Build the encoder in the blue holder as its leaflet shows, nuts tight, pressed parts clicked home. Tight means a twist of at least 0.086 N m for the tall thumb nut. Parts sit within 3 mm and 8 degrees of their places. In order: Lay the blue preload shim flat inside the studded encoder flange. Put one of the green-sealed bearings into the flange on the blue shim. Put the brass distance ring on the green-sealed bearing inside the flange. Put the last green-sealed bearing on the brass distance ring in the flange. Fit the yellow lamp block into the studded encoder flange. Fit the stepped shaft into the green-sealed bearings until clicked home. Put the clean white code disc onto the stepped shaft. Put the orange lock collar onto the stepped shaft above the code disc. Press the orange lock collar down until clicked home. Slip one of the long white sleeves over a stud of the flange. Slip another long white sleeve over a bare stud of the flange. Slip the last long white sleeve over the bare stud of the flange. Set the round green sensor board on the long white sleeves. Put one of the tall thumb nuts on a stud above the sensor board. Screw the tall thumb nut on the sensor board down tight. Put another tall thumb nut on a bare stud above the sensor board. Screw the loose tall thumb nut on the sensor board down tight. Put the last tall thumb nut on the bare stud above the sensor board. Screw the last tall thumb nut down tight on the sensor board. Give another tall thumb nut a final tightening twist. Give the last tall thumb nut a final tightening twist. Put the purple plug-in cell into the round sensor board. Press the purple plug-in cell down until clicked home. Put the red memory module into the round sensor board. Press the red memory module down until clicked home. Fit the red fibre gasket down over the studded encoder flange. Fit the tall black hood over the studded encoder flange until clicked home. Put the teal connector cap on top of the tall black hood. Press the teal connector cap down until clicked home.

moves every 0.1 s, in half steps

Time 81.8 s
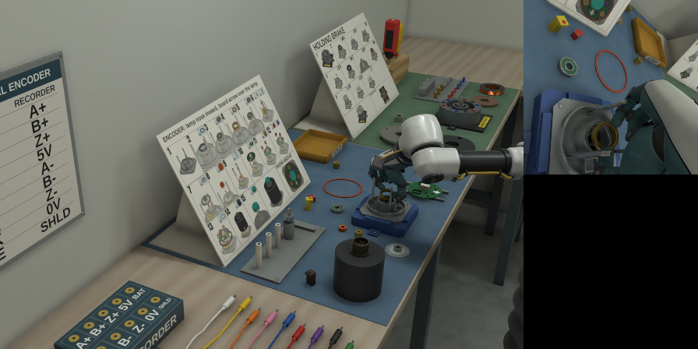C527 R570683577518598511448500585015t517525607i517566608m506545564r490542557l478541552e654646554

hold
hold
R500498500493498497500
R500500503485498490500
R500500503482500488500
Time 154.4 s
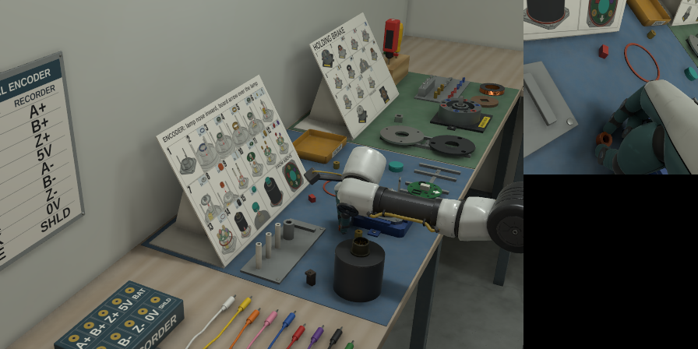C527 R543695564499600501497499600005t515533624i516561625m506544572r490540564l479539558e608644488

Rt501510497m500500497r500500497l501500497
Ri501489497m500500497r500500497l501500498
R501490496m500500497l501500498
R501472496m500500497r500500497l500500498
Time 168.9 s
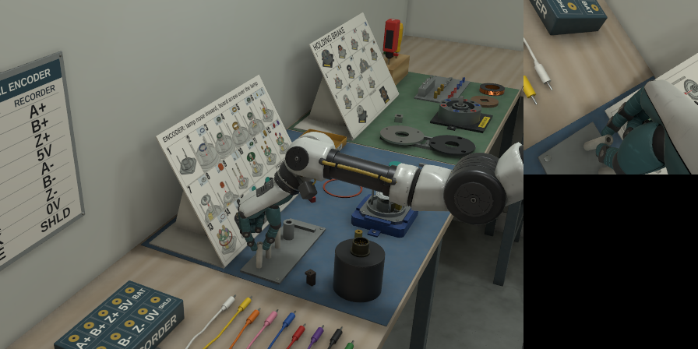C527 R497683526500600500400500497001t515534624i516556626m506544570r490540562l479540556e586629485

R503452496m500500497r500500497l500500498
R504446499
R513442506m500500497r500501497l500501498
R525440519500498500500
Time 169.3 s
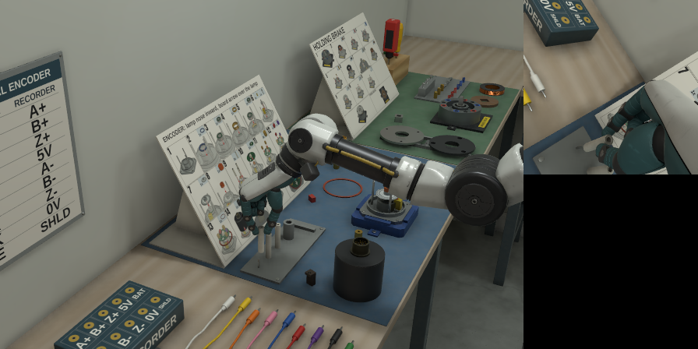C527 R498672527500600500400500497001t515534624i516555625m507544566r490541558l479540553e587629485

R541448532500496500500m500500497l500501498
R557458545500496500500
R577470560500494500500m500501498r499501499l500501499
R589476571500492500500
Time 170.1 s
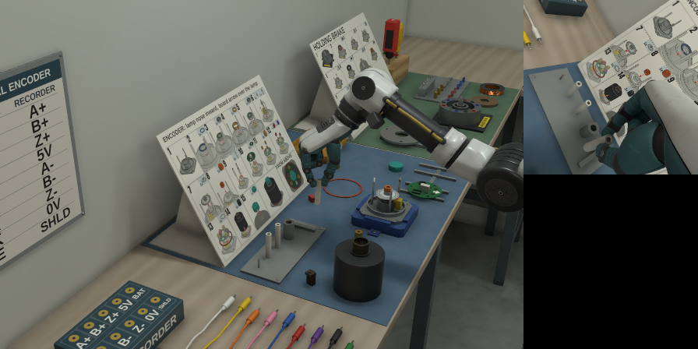C527 R530660554500600501401500488001t515534624i516555625m507545563r490542556l478542551e610634508

R603478581500492500500
R603478581500492500500
R594478576500492500500
R585482568500494500500
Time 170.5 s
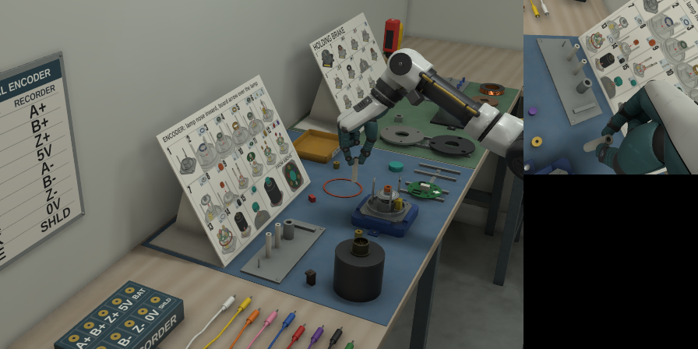C527 R548657569500600500401500483001t515534624i516555625m507545563r490542556l478542551e627628523

R566488550500496500500
R547494535500496500500
R529506521
R515514509
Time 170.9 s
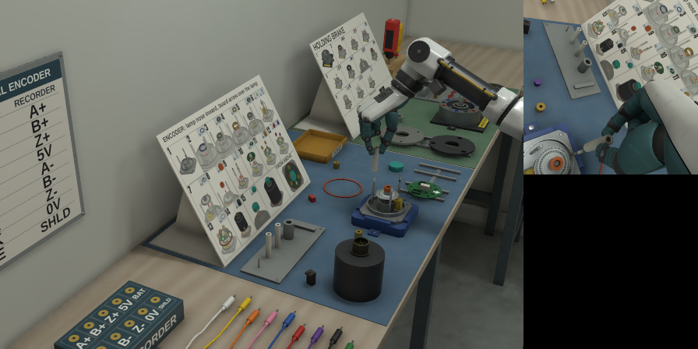C527 R561656580500600500402500480001t515534624i516555625m507545563r490542556l478542551e634623528

R506512501
hold
hold
hold
R497500495498500500500
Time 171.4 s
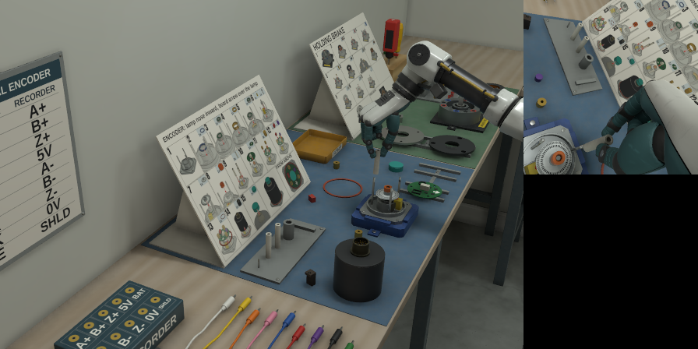C527 R562658581500600500402500480001t515534624i516555625m507545563r490542556l478542551e635624528

R493506495496500499500
R495508495
R499506496
R501508496
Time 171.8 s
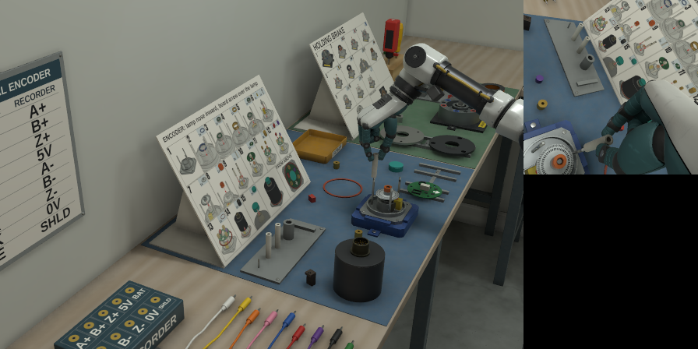C527 R561660580501600498402500480001t515534624i516555625m507545563r490542556l478542551e633624528

R503510496
R503520496
R500532498
R498542498
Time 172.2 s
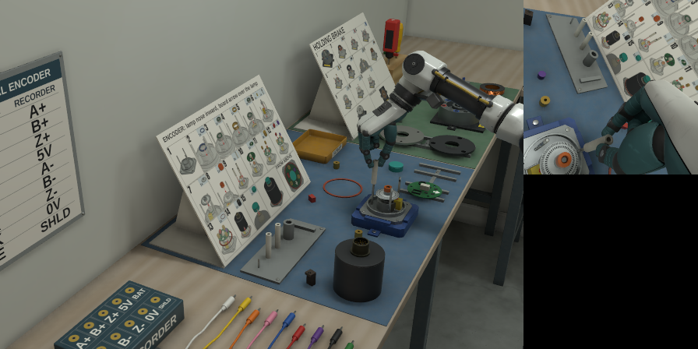C527 R561665580501600498402500480001t515534624i516555625m507545563r490542556l478542551e632625527

R501542496
R501542496
R501538496
R501530496
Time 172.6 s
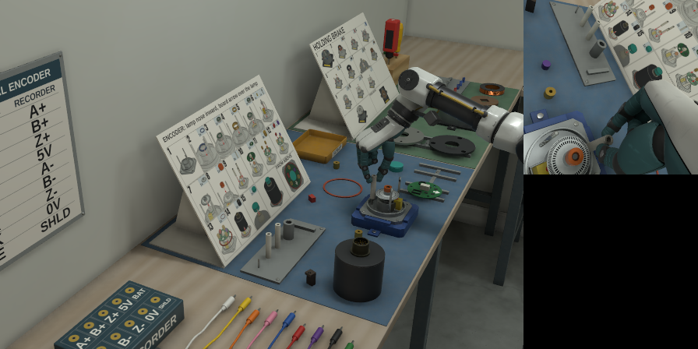C527 R561675580501600498402500480002t515534624i516555625m507545563r490542556l478542551e631627525

R501520496
hold
hold
hold
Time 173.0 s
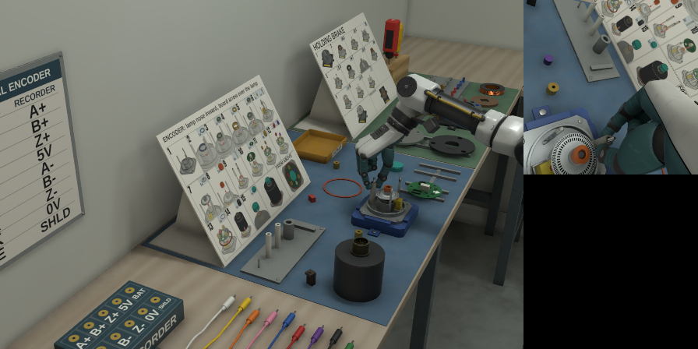C527 R561678580501600499402500480002t515534624i516555625m507545563r490542556l478542551e630628524

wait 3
Ri501494498r500501499
hold
hold
Rt500504499i500497499
Rt500499500i500499500r500499500
Rt500498500i500502500
Rt500496500i499504500
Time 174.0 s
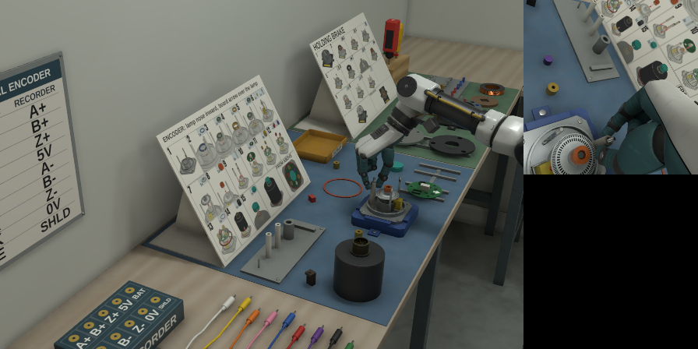C527 R561678580501600499402500480005t514531624i516556625m507545563r490542556l478542551e630628524

Rt500493500i499510500m500500502r500499502l500499501
Rm500497504r500499503l501497503
Rt500498500m500500505r500499507l500499504
Rm500500504l500499503
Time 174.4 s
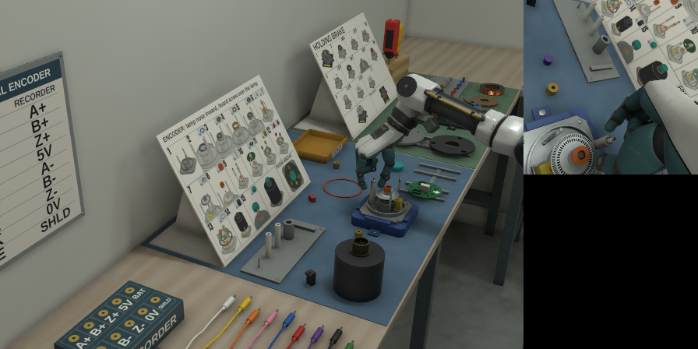C527 R561678580501600499402500480014t514526624i515565626m507543567r490541559l478540554e630628524

R501486496m500500503l500501504
R501470496m499501504r500500502l501499504
R499454496r500500502l501499504
R497446493m500501503r500500502
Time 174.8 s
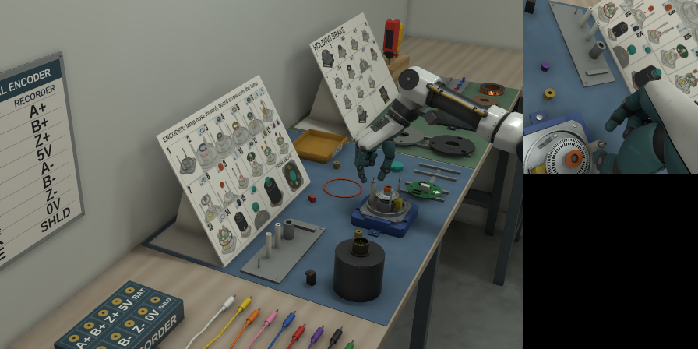C527 R560672580501600499402500480014t515527624i515566626m506544571r490540564l479539559e631627525

R488450488500502500500m500500502r500500502
R476468477
R458486464500504500500m500500502
R440498451500506500500
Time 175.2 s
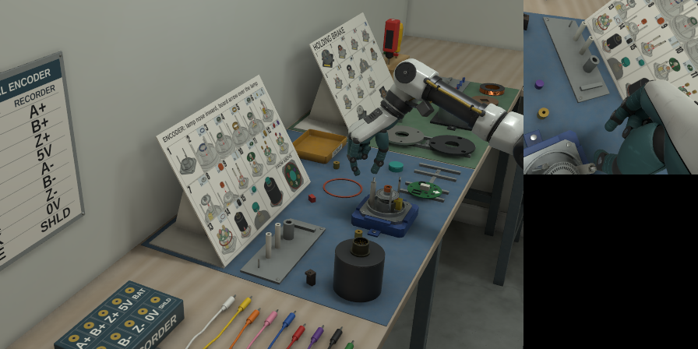C527 R554667575501600499402500482014t515527624i515566626m506544573r490540566l479539560e629628524

R420504437502506500500m500499501
R405508426502508500500
R396508421502508500500
R397510419500508500500
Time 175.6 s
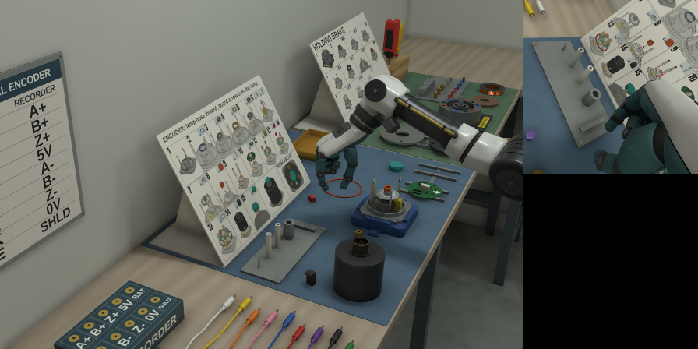C527 R534669560501600499401500487013t515527624i515566626m506543574r490540566l479539560e615633513

R397508417500508500500
R397510417502510500500
R400508421502510500500
R409508429502508502500
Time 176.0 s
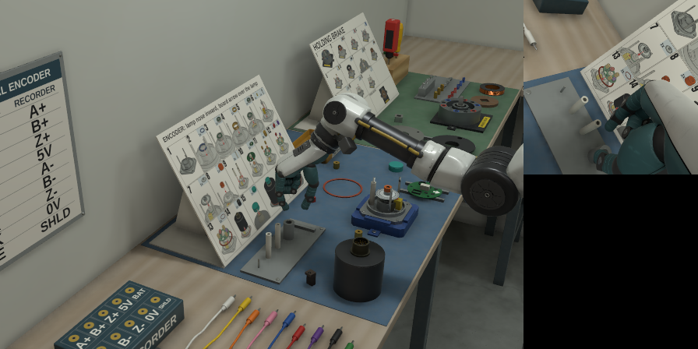C527 R513672544501600499400501494013t515527624i515566626m506543574r490540566l479539560e598633499

R425506440502506502500
R442508451502504500500
R463510469502504500500
R481518482
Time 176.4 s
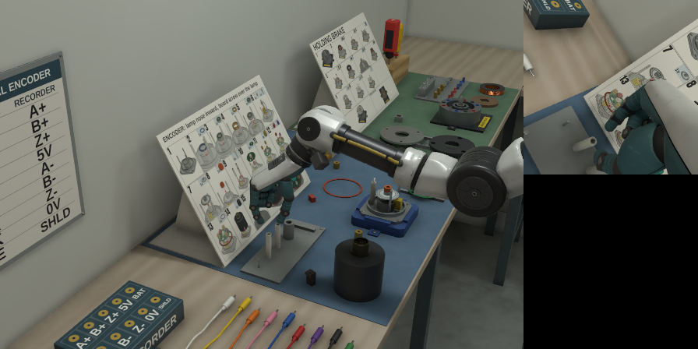C527 R502674536500600500400500497013t515527624i515566626m506543574r490540566l479539560e589629491

R494516491
R499508496
hold
hold
hold
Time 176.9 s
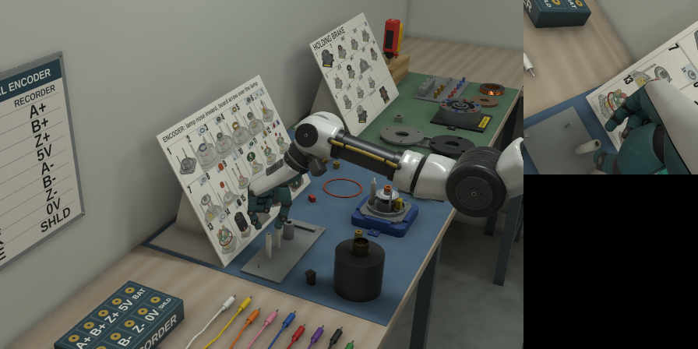C527 R501676535500600500400500497013t515527624i515566626m506543574r490540566l479539560e589628491

R503506496
R504518499
R504526499
R502524498
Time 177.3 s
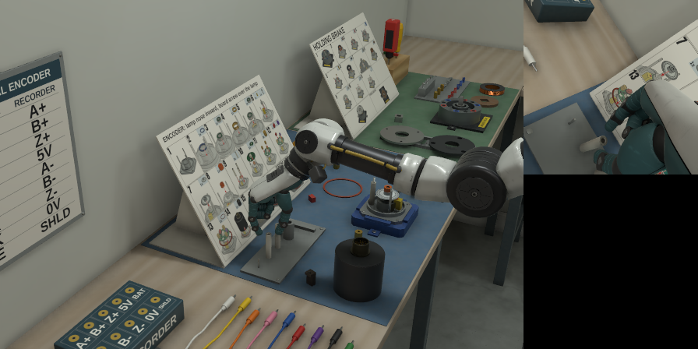C527 R502681535500600500400500497013t515527624i515566626m506543574r490540566l479539560e589629491

R503518496
R501510496
hold
R500498498
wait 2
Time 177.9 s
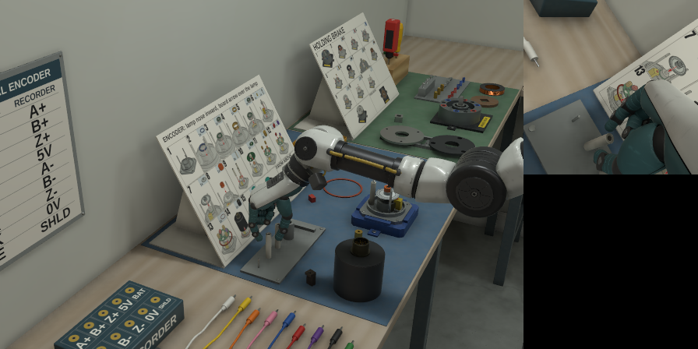C527 R502684535500600500400500497013t515527624i515566626m506543574r490540566l479539560e589629491

hold
Rt500505500i500494500
hold
Rt500505500i500494500
Rt501504500i501494500
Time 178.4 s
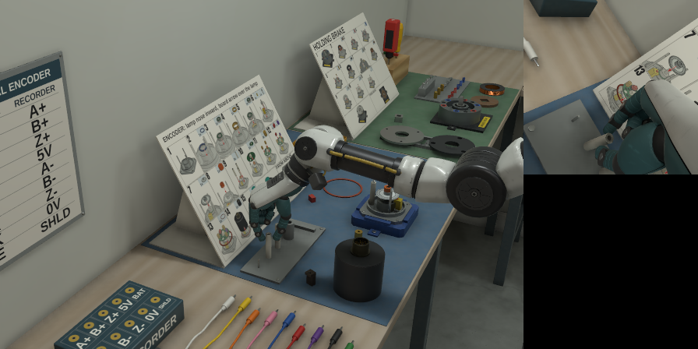C527 R502684535500600500400500497005t515532624i515560626m506543574r490540566l479539560e589629491

Rt500504500
Rt500504500
Rt500501500i500497499
Rt501504498i501493497m500500499r500500499l500500499
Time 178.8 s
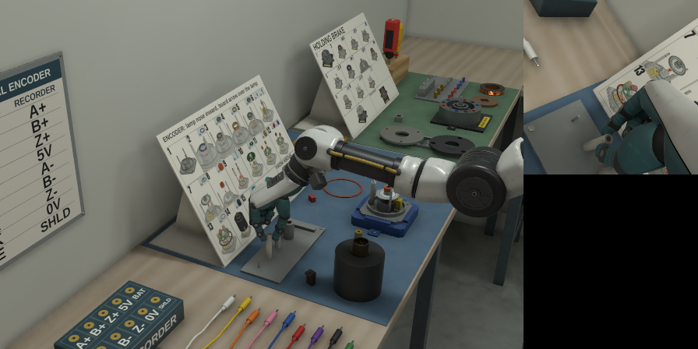C527 R502684535500600500400500497002t515533625i516557626m506543574r490540566l479539560e589629491

Rt501508497i502489496m500500497r500500497l501500497
Ri501491497
Ri501493498m500500497r500500497l501501497
Rm500500497r500500497l501500497
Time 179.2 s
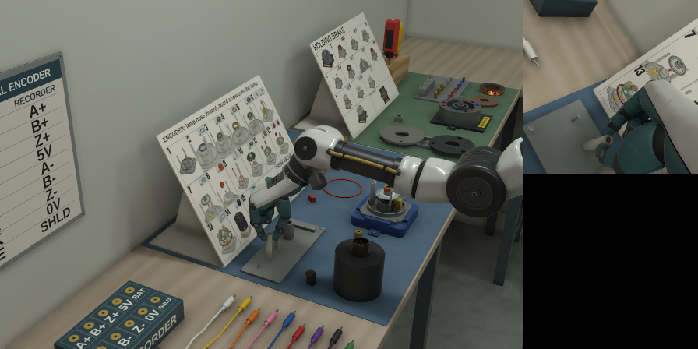C527 R502684535500600500400500497001t515534624i516556625m506543571r490540563l479539557e589629491

R501486496m500500497
R501472496m500500497r500500497l500500498
R502456498
R502448498m500500497r500501497l500501498
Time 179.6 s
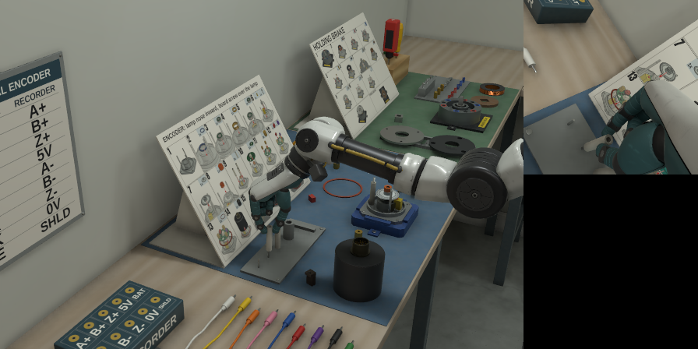C527 R502678535500600500400500497001t515534624i516556625m506544567r490540559l479539554e589629491

R510444502
R523444508m500500497r500501498l500501498
R546452518
R568458530
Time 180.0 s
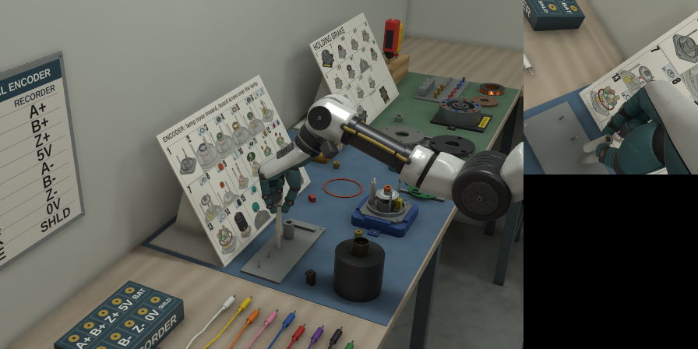C527 R508668538500600500400500497001t515534624i516556625m506544564r490541557l479541552e592631492

R592466541t502508498m500501498r499501499l500501499
R611468550
R620472554
R624472557r500502499
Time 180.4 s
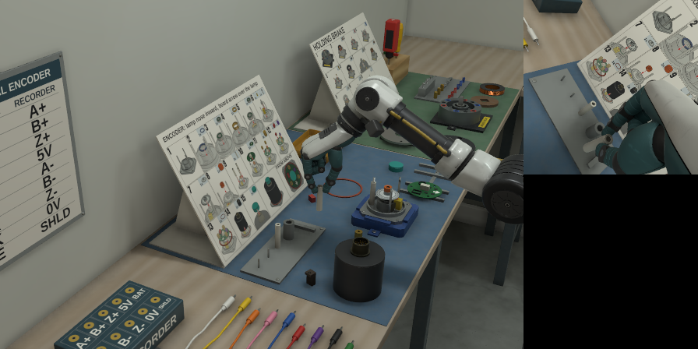C527 R531662549500600500400500497001t515534624i516556625m506545563r490542556l478541551e610638502

R624474557
R624472557
R620474554
R609474550
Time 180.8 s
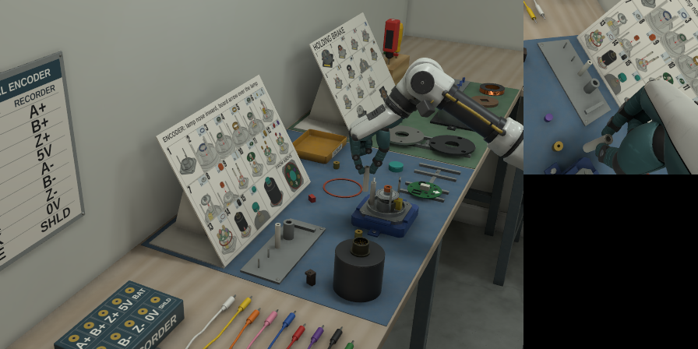C527 R556657562500600500400500497001t515534624i516556625m506545563r490543556l478542551e637636518

R590480540
R568486530
R544498518
R523510508
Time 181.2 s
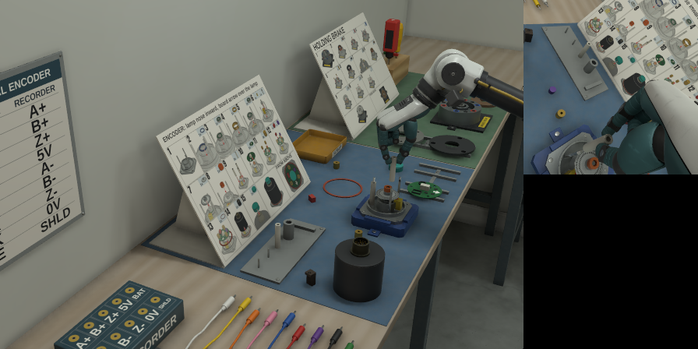C527 R569656568500600500400500497001t515534624i516556625m506545563r490543556l478541551e657625527

R510514502
R504508501
hold
hold
hold
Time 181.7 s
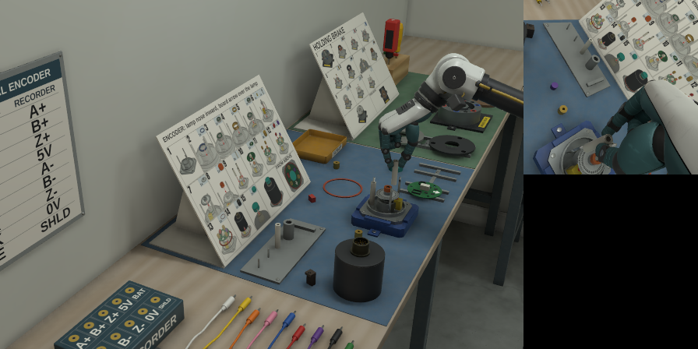C527 R570658568500600500400500497001t515534624i516556625m506545563r490543556l478541551e659625527

hold
hold
R496498497
hold
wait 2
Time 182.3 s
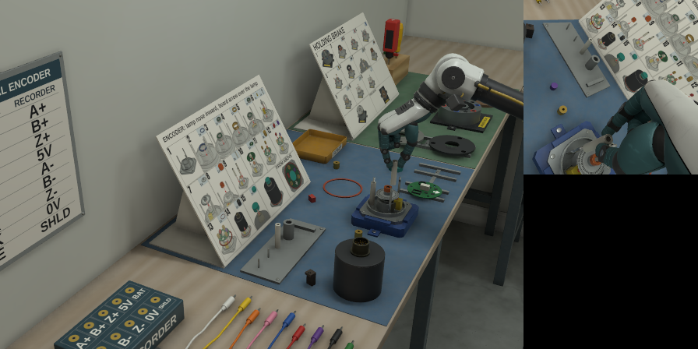C527 R569658568500600500400500497001t515534624i516556625m506545563r490543556l478542551e658625527

R500500498498500502500
R498506500497500504500
R498508500
R498510498
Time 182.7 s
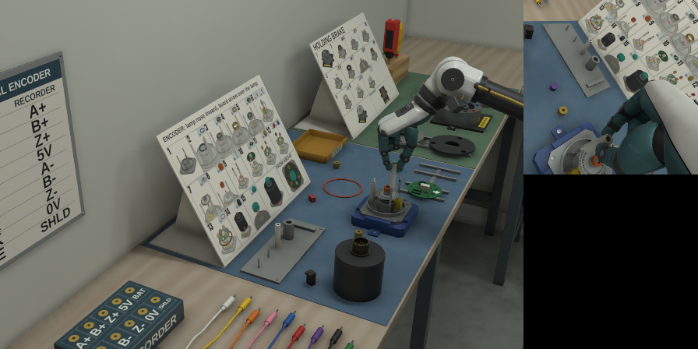C527 R569660568498600499400498497001t515534624i516556625m506545563r490543556l478542551e658625527

R500508498
R501512496
R499522496
R498534498
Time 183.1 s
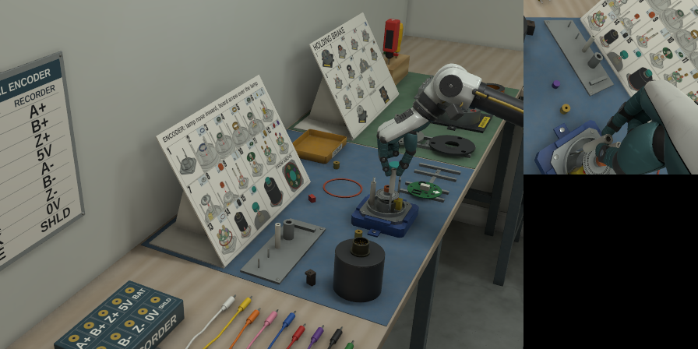C527 R569664568498600499400498497001t515534624i516556625m506545563r490543556l478542551e658627525

R500540498
R500542498
R500542498
R500540498
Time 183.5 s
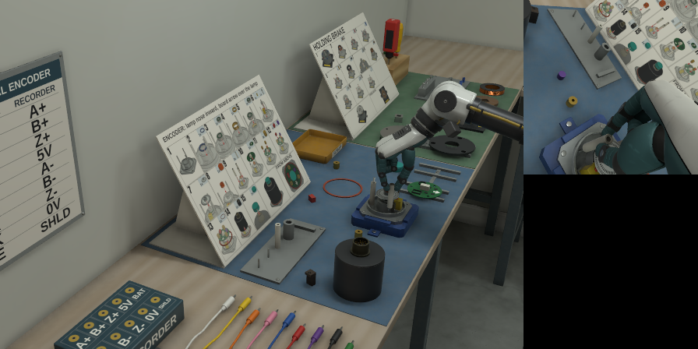C527 R569673568498600499400498497001t515534624i516556625m506545563r490543556l478541551e656631522

R500530498
R498520498
R500508498500500500500
hold
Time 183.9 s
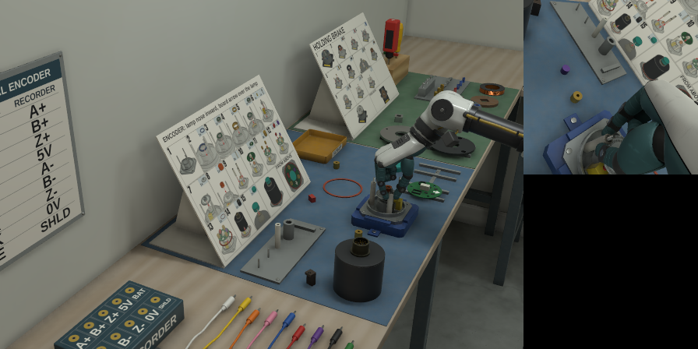C527 R569678568498600498400498497001t516534624i516556625m506545563r490543556l478541551e654633520

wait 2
Rt500504499i501496499
Rt500499500i500499500
Rt500498500i500502500
Rt500496500i499504500
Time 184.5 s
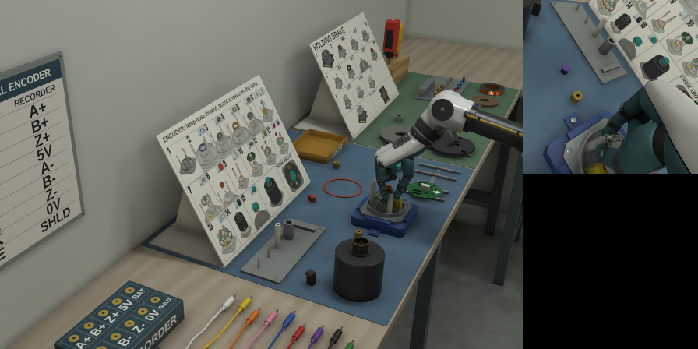C527 R569678568498600498400498497003t515533624i516557626m506545563r490543556l478541551e655633521

Rt500493500i499510499m500500502r500499502l500499501
Rt500494500m500497504r500496504l500498505
Rt500498500m500499507r500499505l500499504
Ri500502500m500500504r500499503
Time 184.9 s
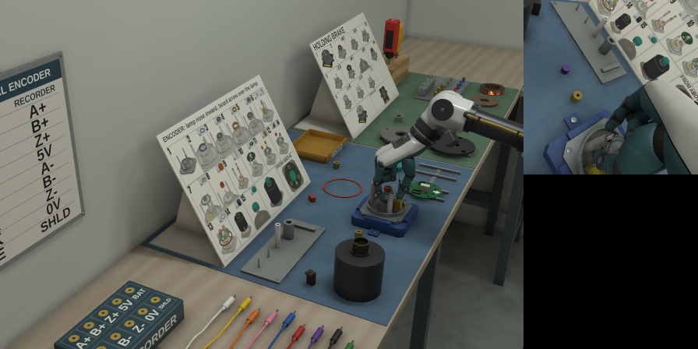C527 R569678568498600498400498497013t515527624i515566625m507543567r490541559l478540554e655633521

R498486498m500500503r500501504l501499504
R498470498m500500502l501499504
R497454495r500501503l501499504
R493444495m500500502r500500502
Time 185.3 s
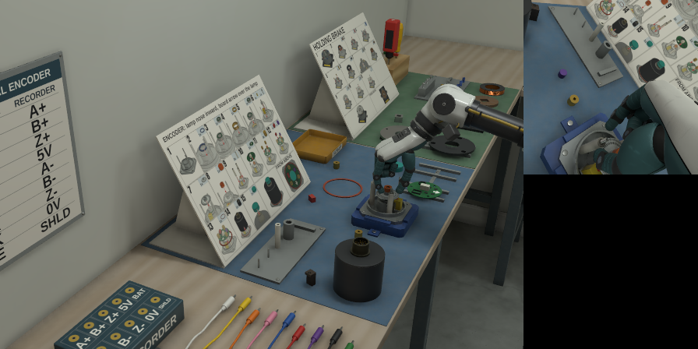C527 R569673568498600499400498497013t515528624i515567625m507543570r490542564l479539559e655631522

R481452491500502500500m500500502
R464470485500506500500m500500502r500499501
R441490475500510500500m500500502r500499501
R417502465500514498500m500500502
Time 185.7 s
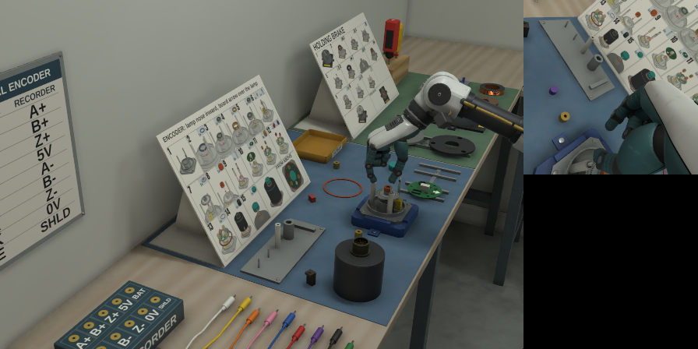C527 R564666566498600499400498500013t515528624i515567625m507543572r490541565l479539560e648634520

R398508459500516498500
R380510452502518498500m499501501
R373512449502520498500
R371512449502520498500m500501501
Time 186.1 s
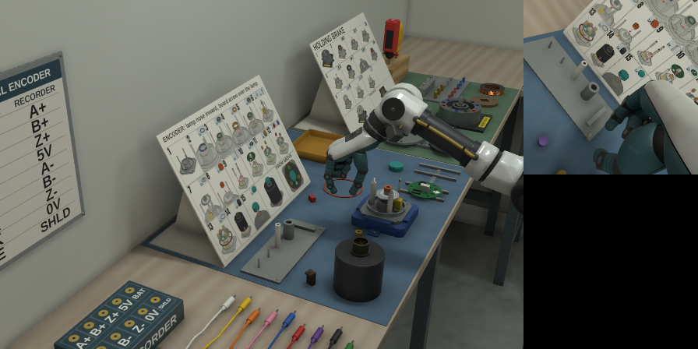C527 R538669557499600499401500514013t515528624i515567625m506543574r490540566l479539560e621641506

R377512452502520500500
R384512453502520500500
R401510460502518500500
R424508468504512501500
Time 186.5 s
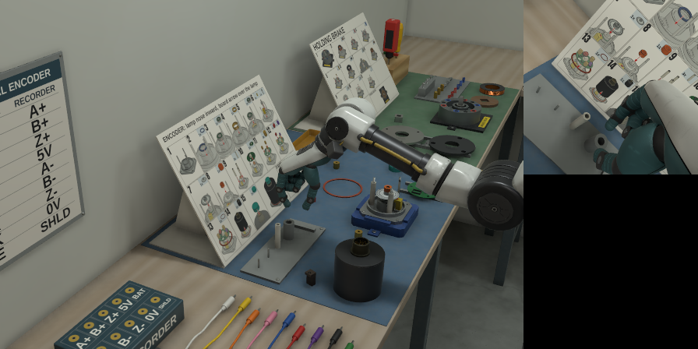C527 R514672547500600499404500527013t515528624i516567625m507544574r490540566l479539560e599636494

R451514479504508501500
R474520487502506500500
R489520494
hold
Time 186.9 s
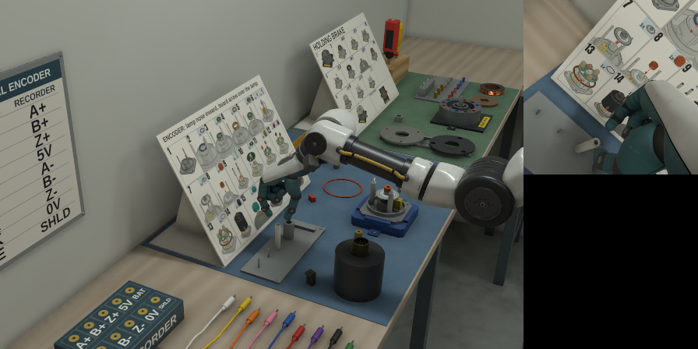C527 R506676545500600500405500531013t515528624i516567625m507544574r490540566l479539560e593633490

hold
hold
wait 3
R502496498
hold
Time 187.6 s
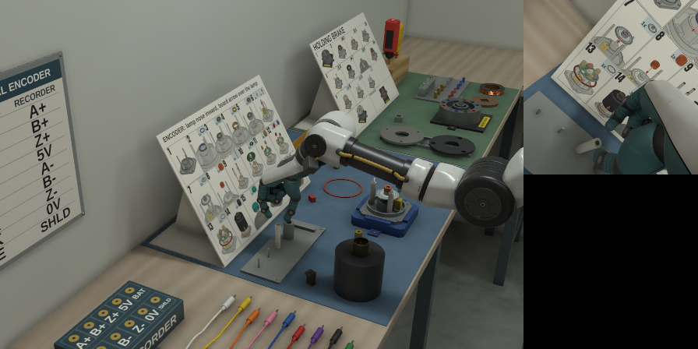C527 R507677545500600500405500531013t515528624i516567625m507544574r490540566l479539560e593633490

hold
R503496496
hold
hold
R500506498
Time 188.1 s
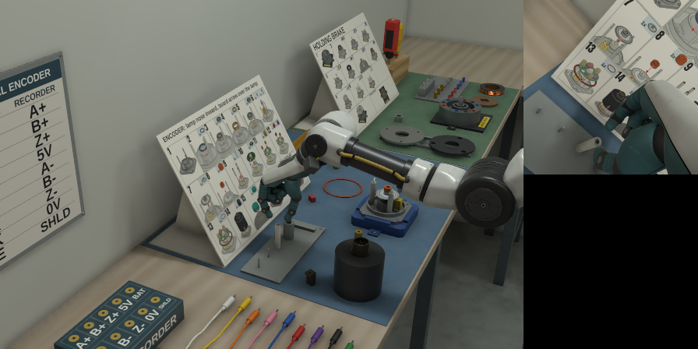C527 R507677545500600500405500531013t515528624i516567625m507544574r490540566l479539560e593633490

R500518498
R501526496
R501524496
R501518496
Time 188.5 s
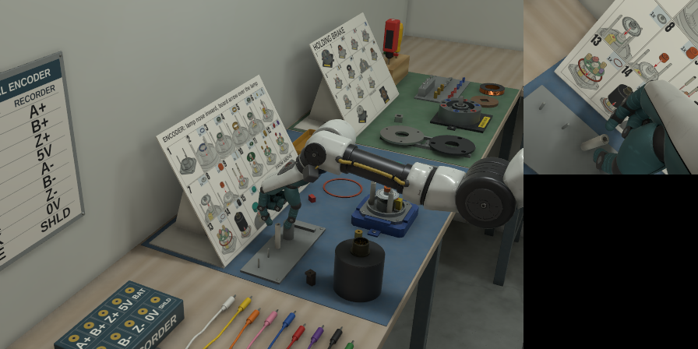C527 R507682545500600500405500531013t515528624i516567625m507544574r490540566l479539560e593633490

R500510498
R500502498500500500500
hold
hold
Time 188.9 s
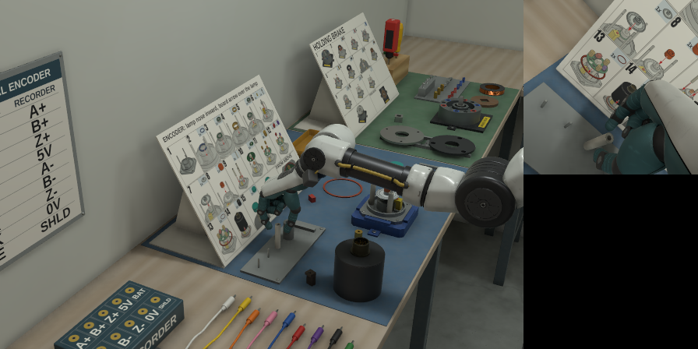C527 R507684545500600500405500531013t515528624i516567625m507544574r490540566l479539560e593633490

Rt500504500i500497500
hold
Rt500504500i500497500
Rt500503500i500496500
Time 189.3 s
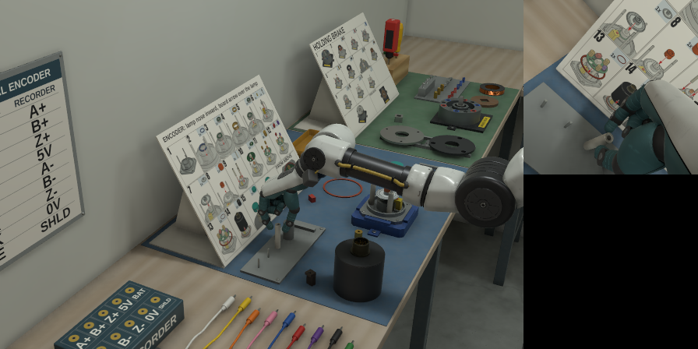C527 R507684545500600500405500531007t516532624i516564625m507544574r490540566l479539560e593633490

Rt500503500
Rt500503500i500496500
Rt499503500i500496500
Rt499503500i500496500
